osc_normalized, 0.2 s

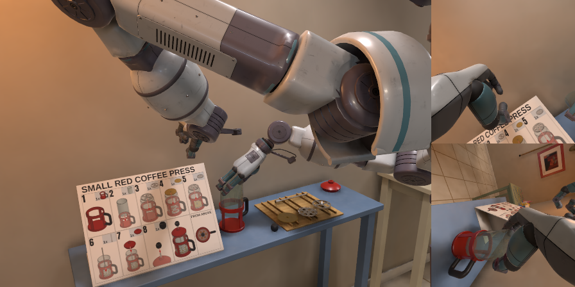R 626 240 168, 49 34 -80, -56 83 1, 78, tips 21 9 153, 30 108 155, 6 107 154. L 573 413 346, 50 18 -85, -85 -9 -52, 12, tips 24 -35 133, 26 -81 135, 8 -54 93. Base. Camera -525 583 699, 93 -23 -29, -25 -97 -3

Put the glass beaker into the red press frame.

[0.000, 0.001, -0.155, 0.000, 0.000, 0.000, -0.07, 0.000, 0.000, 0.000, 0.000, 0.000, 0.000, 0.000, 0.000, 0.000, 0.000, 0.000, 0.000, 0.000, 0.000, 0.000, 0.80, 0.000, 0.000, 0.000, 0.000, 0.000, 0.000, 0.000, 0.000, 0.000, 0.000, 0.000, 0.000]
